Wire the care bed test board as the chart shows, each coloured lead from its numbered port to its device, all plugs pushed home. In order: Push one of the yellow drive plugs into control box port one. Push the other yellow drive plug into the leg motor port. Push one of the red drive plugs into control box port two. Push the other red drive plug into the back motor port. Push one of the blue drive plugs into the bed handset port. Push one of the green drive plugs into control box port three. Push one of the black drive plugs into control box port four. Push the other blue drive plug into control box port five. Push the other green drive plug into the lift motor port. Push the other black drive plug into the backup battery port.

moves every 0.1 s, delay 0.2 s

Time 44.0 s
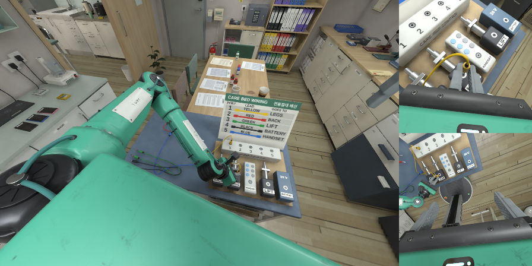C552 R595539295499600499591500459110e643499216 L546653313567571522531500405012e454570360 E524552

L497512498501500498500
L498509499e499508498
L499505500e499504499
L499504499e496506499
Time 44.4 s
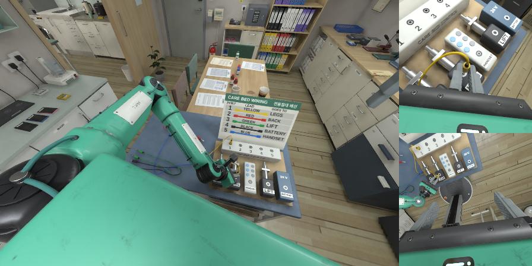C552 R595539295499600499591500459110e643498216 L546657312568570522531500405012e453575359 E524552

L499503499e495507499
hold
hold
hold
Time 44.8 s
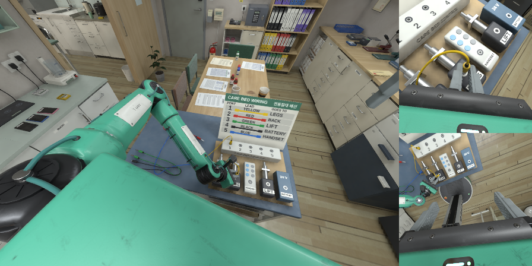C552 R595539295499600499591500459110e643499216 L546659312568570522531500405012e452577359 E524552

L499504499
L499509499
L499510499
L498511498
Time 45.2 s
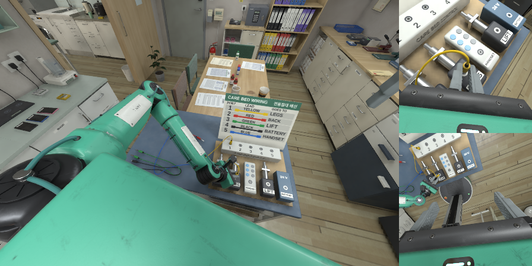C552 R595539294499600499591500459110e643499216 L546659312568570522531500405012e451578358 E524552

L498512498
L498514498
L498516498
L497514498e495512496
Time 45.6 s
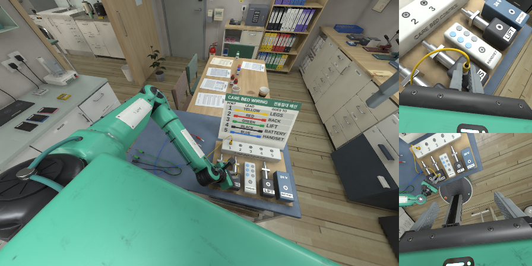C552 R595539295499600499591500459110e643499216 L546663312569569523531501405012e451582358 E524552

L497512498
L497511498
L498507498e500503499
L499503499e498502500
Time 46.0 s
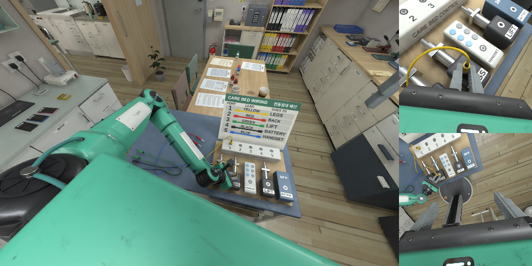C552 R596540295499600499591500459110e643499216 L547665313570568524531501405012e449586357 E524552

L499502499e499501500
hold
hold
hold
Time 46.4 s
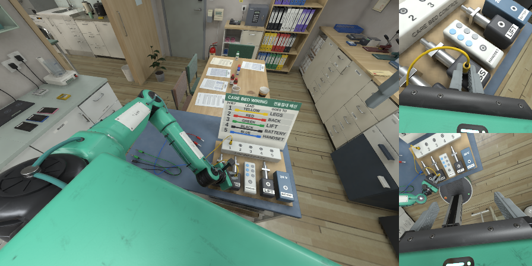C552 R596539295499600499591500459110e643498216 L546665312569569523531501405012e448586356 E524552

L499501498499500501518
hold
hold
L499498500
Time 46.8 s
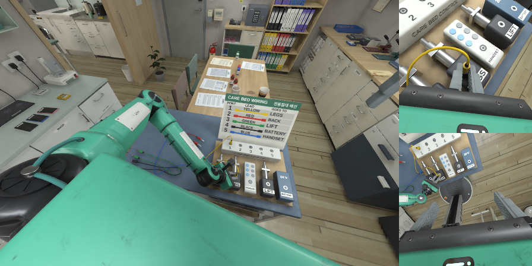C552 R595539295499600499591500459110e643499216 L546665312568569523531501405020e448586356 E524552

L499497500
L498497500
L494492498500500499500
L489484498500499499500
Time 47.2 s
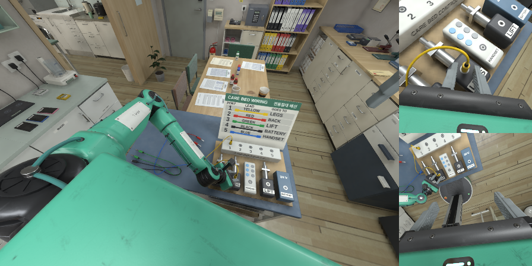C552 R595539295499600499591500459110e643499216 L546665312568570522531500405030e448586356 E524552

L483474499500497501500e490482506
L478468502499493504500e492474508
L479469508496488509500
L482473515494484512500
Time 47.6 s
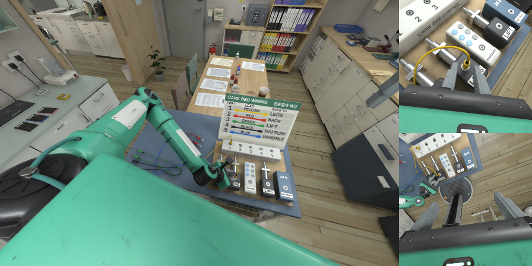C552 R595539295499600499591500459110e643499216 L542659312568570523533500406030e444582358 E524552

L485480519493482513500
L487486521492481513514e506474504
L487490521491480513500
L487492522491480512500
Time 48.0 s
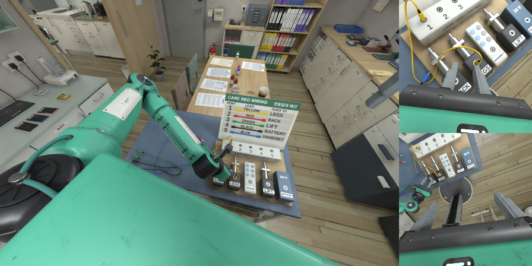C552 R595540295499600499591500459110e643499216 L533647319547583531556499417030e444567361 E524552

L487495522490480510500
L487497522489480509500
L486499522488480509500e490491501
L486500523488480508500e490493500
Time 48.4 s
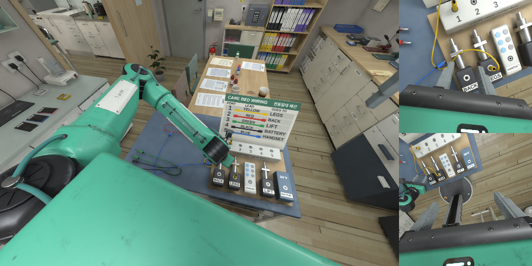C552 R595540295499600499591500459110e643499216 L529644327526592529575499434044e443563361 E524552

L487500523488481507500e488498499
L486501523487481506500e484500499
L485503523487480504500e484503498
L485503522487480503500e481503498
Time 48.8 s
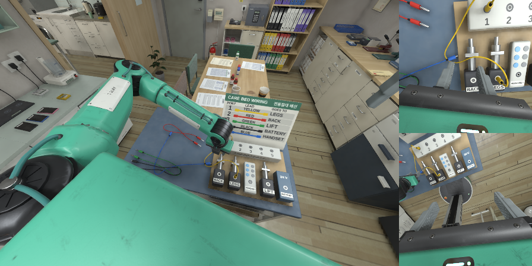C552 R595540294499600499591500459110e643499216 L523644339505599513593500463044e436560361 E524552

L485503522487480502500
L485505523487481502500
L486506523486481500500
L486506523486480499500
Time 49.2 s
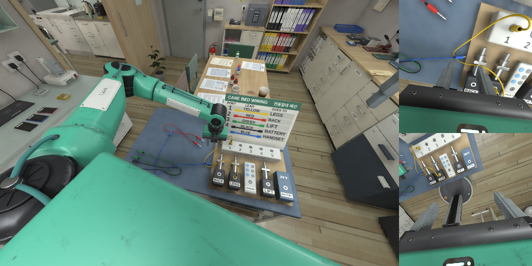C552 R595539294499600499591500459110e643499216 L517645349500600494600500493044e428562360 E524552

L485506523487480498500
L485506523487481497500
L485507523487481496500
L485508523488481496500
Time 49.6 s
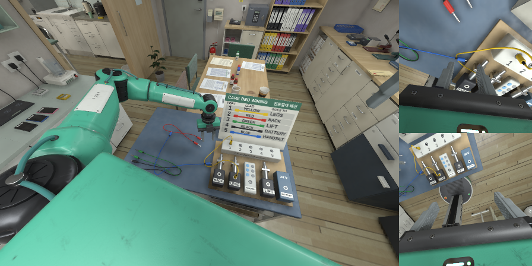C552 R595539294499600499591500459110e643499215 L512648358505597476598500519044e421566358 E524552

L486509523488480495500
L487510523488480493500e487513493
L485512523489481492500
L485513523490481492500
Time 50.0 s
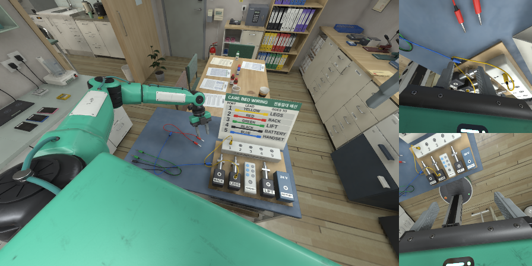C552 R595539294499600499591500459110e643499215 L505652370524588460586500551044e412573354 E524552

L485517523491480491500
L487520522492481491500
L489525518493485492500
L493528513495489494500
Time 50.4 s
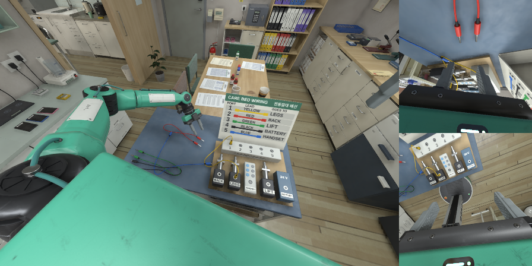C552 R595539294499600499591500459110e643499215 L498659381547577457568500574044e406581349 E524552

L496525506498494497500
L498519502500497499500
L500509499
hold
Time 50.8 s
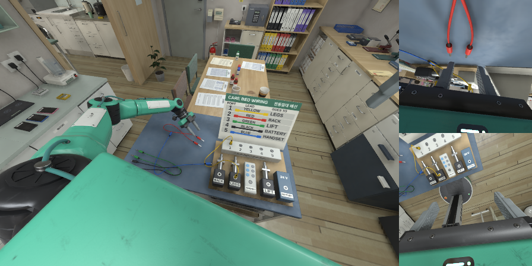C552 R595539294499600499591500459110e643499215 L495669386558571460557500582044e407588347 E524552

L500499499
hold
L501500499500500500478
L505503497500501500500
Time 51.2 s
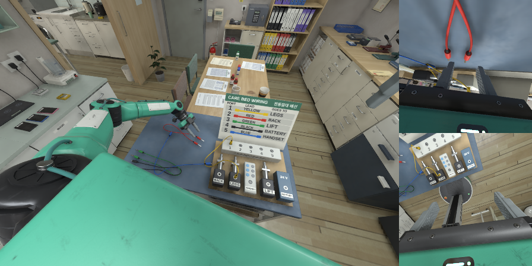C552 R595539294499600499591500459110e643499216 L495672386559571460556500583044e408589347 E524552

L509507494500503500500e513504503
L510511493500503500500e516506504
L509513494500502500500
L505513496500501500500
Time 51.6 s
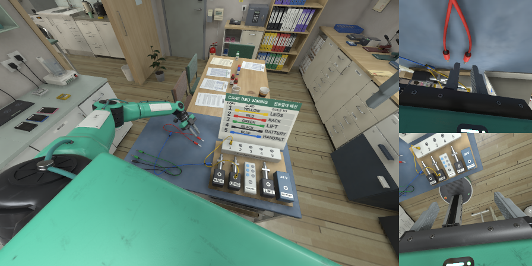C552 R595539294499600499591500459110e643499216 L498675385557571459558500581022e412591348 E524552

L502510498
L499507499
L499506499
L500503499
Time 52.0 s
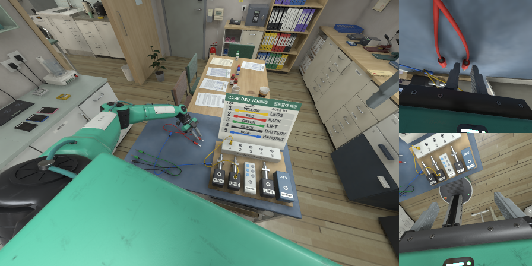C552 R595539294499600499591500459110e643499215 L500680384557571458559500580022e414594348 E524552

hold
L500502499500500500478
hold
hold
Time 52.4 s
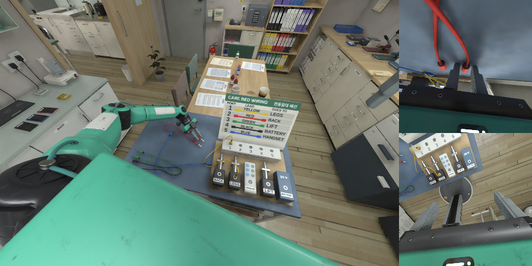C552 R595539295499600499591500459110e643499216 L500681385557570458559500580022e415595348 E524552

hold
hold
hold
L500492499
L502481499501501501500
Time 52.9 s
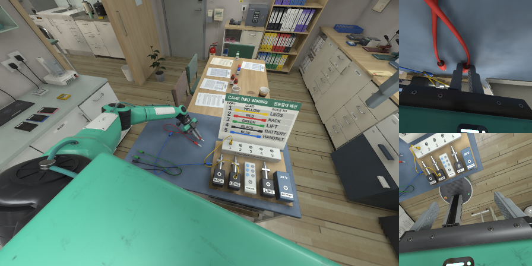C552 R595539295499600499591500459110e643499216 L500681385558570458559500581012e415595348 E524552

L507469499503503503500
L511463497505504507500e500472512
L518463496508507511500e509467515
L523467495511509513500e520469517
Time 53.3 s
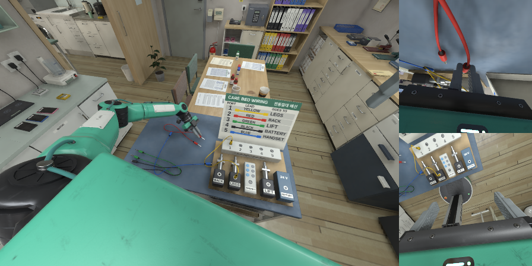C552 R595539294499600499591500459110e643498215 L501674384555572458561499579012e413590348 E524552

L527472494514510514500
L527475494515510515500
L527476494515510514500
L528477494516510513500
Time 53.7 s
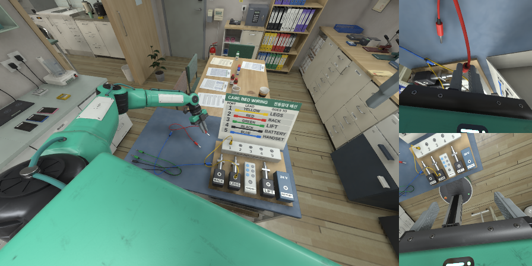C552 R595539294499600499591500459110e643498216 L511660383536587466570499571012e419576355 E524552

L528479492516511513500
L528480492517511513500e546473508
L528481492518510512500e546473505
L529482491518510511500e545476501
